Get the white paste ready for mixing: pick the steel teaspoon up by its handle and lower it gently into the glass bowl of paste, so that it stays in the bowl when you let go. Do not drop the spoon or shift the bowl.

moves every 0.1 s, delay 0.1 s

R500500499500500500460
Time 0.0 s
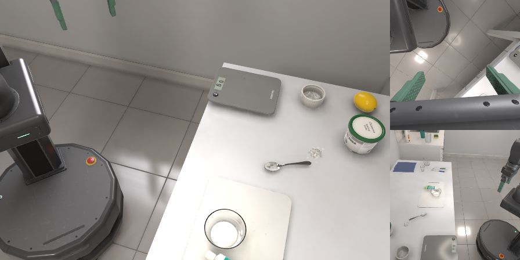C552 R437628436500600500589500546110e353535421

R503501498500499500460
R508504496500498499460
R518509492498495499500
R530515488497492498460
R540520485496489497460
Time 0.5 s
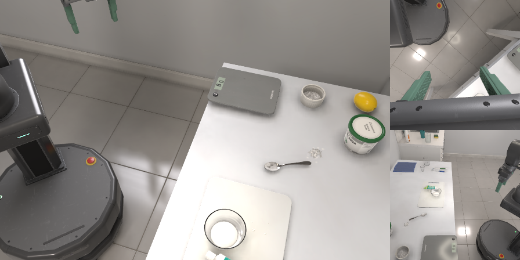C552 R443631434501600498586500550076e357535423

R545523483496487497460
R547523482495486496460
R547523482495485496471
R547523482495485496500
R547523482495486496500
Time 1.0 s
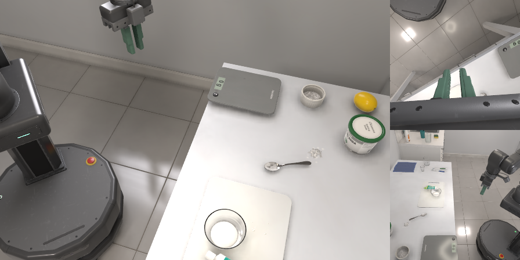C552 R467644425508599491571501570016e380539428

R547523482495486496500
R547522482496486496500
R547523482496485496500
R548523482495485495500
R548523483495486495500
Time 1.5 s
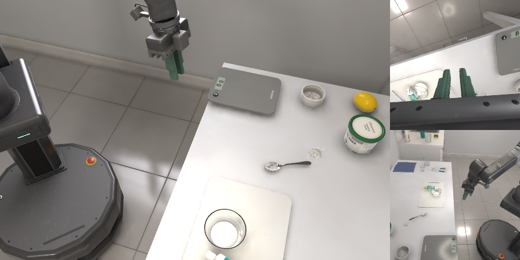C552 R493657415516598486550504586016e404548429

R548522483495486496500
R547522483495486496500
R547522483495485496500
R547522483495485496500
R548522483496486496500
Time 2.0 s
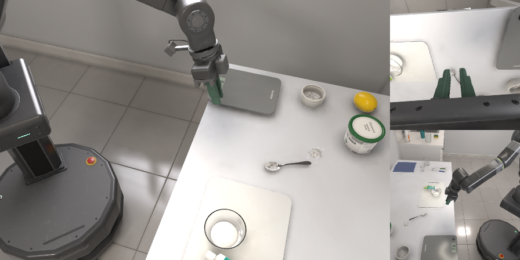C552 R519669406526595484526509596016e425561427

R548522484496486495500
R547522484495486495500
R547522484495486496500
R547522484496487496500
R547524484496487496500
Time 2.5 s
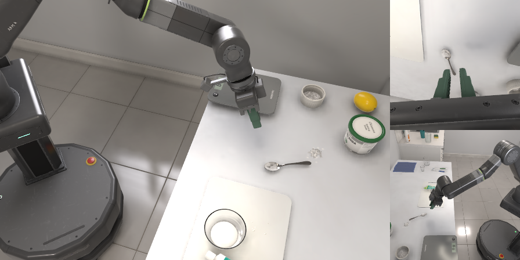C552 R544682397536592484502516599016e442580423

R545526486496488496500
R540529487497491497500
R534530489
R524525493
R514517496
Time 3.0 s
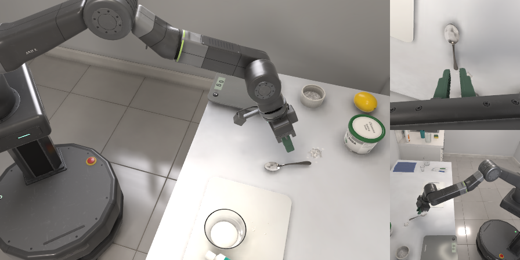C552 R566698389542590486488521597016e456608418

R506508498
hold
hold
hold
hold
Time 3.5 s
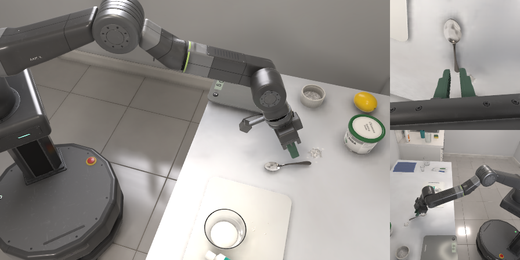C552 R569701388543589486488521597016e459617417

hold
hold
R498497501
hold
hold
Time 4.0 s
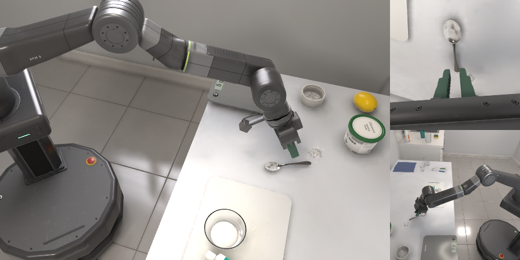C552 R568701389543589486488521597016e459616417

hold
R500503500
R503508499501500500500
R506515498
R508519498502500500500
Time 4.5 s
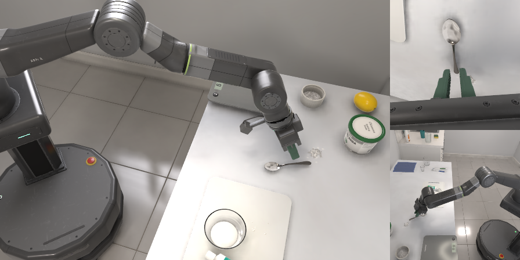C552 R570703388542590487488520597016e459619417

R507518498
R506513498
R504509499
R502507500
R501503500
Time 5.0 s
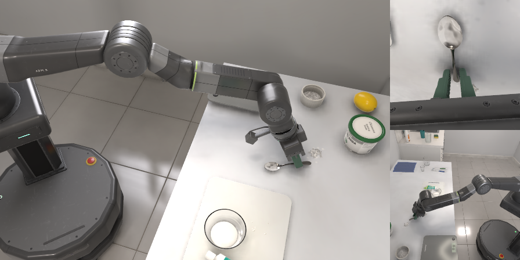C552 R573712387542590488488519597016e462633416

hold
hold
R499501501
R499501501500500500484
hold
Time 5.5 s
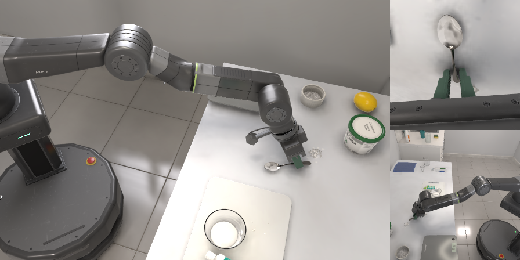C552 R574712387542590488488519597016e462636415

hold
hold
hold
hold
hold
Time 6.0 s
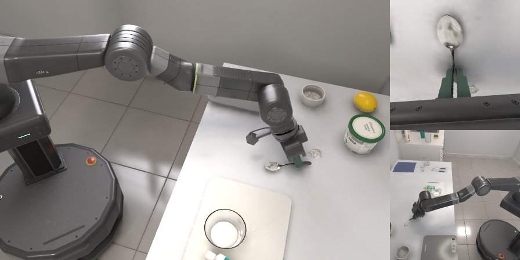C552 R574712387542590488488519597006e462636416

hold
R498494500501500499500
R498486499501500497500
R497471497502499494500
R495460495504499492500
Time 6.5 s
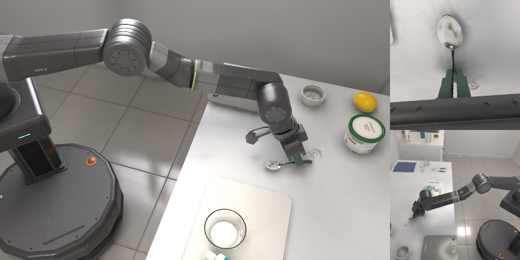C552 R574710387544589489488518598006e462632415

R489454488506499490500
R483457479506499488500
R477466469506499487500
R472477464506499488500
R469485461506499489500
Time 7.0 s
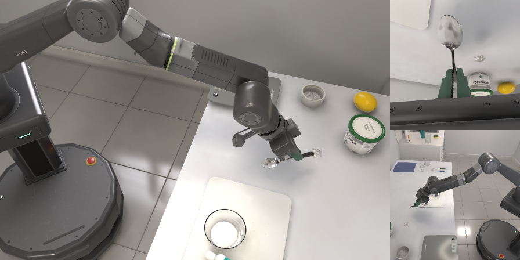C552 R566689376563578499489510599006e453602407

R469487460505498489500
R469489459505498489500
R468489460505499490500
R468489460505499490500
R469489461505498490500
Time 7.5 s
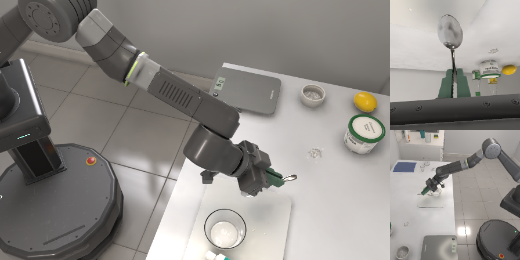C552 R549683354577564506489503599006e441588390

R471494463504498492500
R474500468502499495500
R481505478
R488505487
R494503494
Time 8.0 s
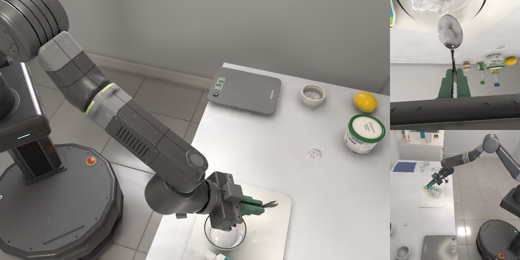C552 R537682338583555510487500599006e432586374

R497500498
hold
hold
R498505501
R496512501
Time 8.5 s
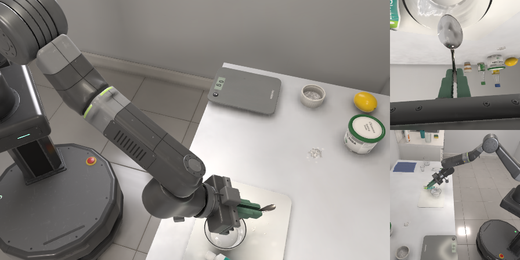C552 R536683337583555510487500599006e432586373

R495521500
R494525500499499501500
R495522500
R496515500
R497511501
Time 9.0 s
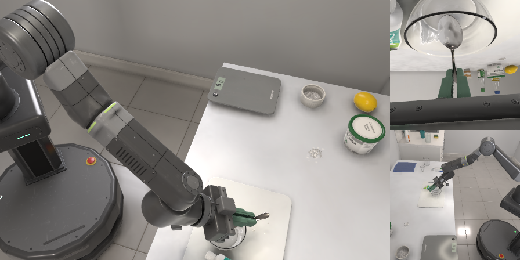C552 R534695337582556511487501599006e434592370

R497508501
hold
hold
R499499500
R499499500
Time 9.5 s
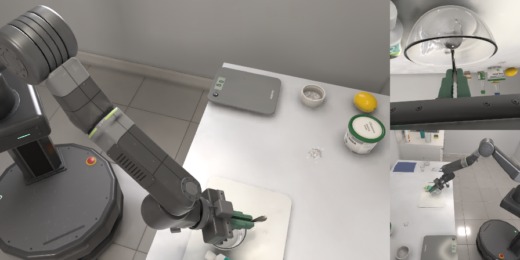C552 R533698337582556511487501599006e435594369

hold
hold
hold
hold
R499499500500500500534
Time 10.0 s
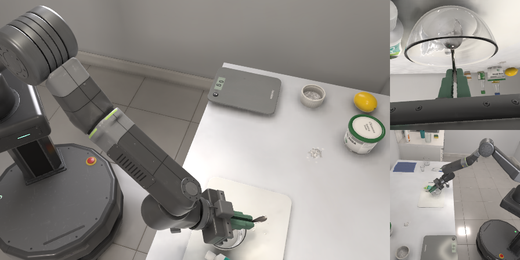C552 R533698337582556511487501599006e435594369

hold
hold
hold
hold
hold
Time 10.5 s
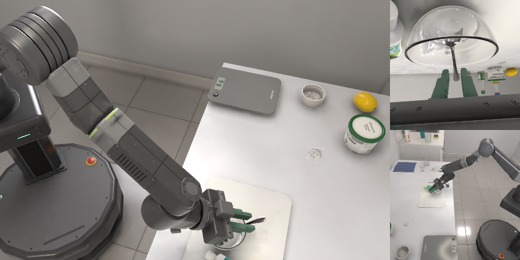C552 R533698337582556511487501599031e435594369

hold
R496496501
R493491501
R487483500
R481476501
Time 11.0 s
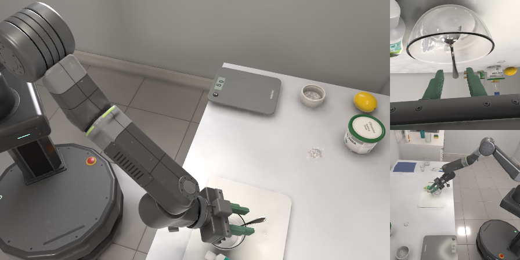C552 R532696337582556511487501599040e434593369

R477467504
R475461507
R476461508
R478465507
R484474506
